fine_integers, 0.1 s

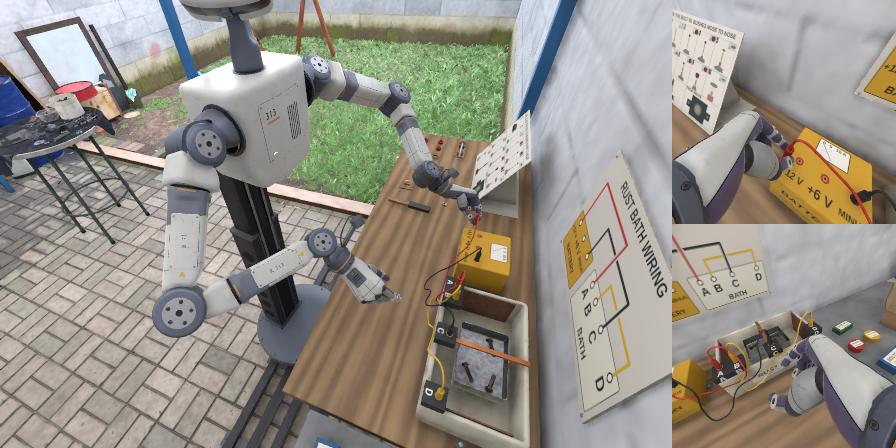R 506 -130 214, 42 55 -72, 79 -61 -1, 30, tips 15 16 124, 15 78 125, 6 43 74, -10 40 66, -21 39 60. L 629 296 151, 60 -39 -70, -54 -84 1, 1, tips 15 -37 124, 15 -61 126, 6 -45 64, -10 -42 57, -22 -41 52. Base. Camera 647 -582 891, -39 60 -69, 86 50 -5
50613,-13002,21435,-23690,-11644,-9478,2974,1526,1594,12435,1540,7790,12516,632,4346,7444,-959,4024,6610,-2097,3919,5981,62884,29640,15095,26039,-7516,10868,114,1515,-3686,12433,1539,-6080,12630,634,-4521,6351,-1040,-4213,5671,-2179,-4138,5164,0,0,0

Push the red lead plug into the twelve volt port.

50599,-13007,21408,-23689,-11645,-9479,2946,1534,1588,12436,1544,7794,12514,632,4346,7455,-964,3951,6562,-2073,3917,5983,63042,29513,15052,26004,-7501,10918,0,1610,-4558,12221,1698,-5139,12291,628,-4529,6354,-1060,-4240,5649,-2122,-4101,5142,5,2,0
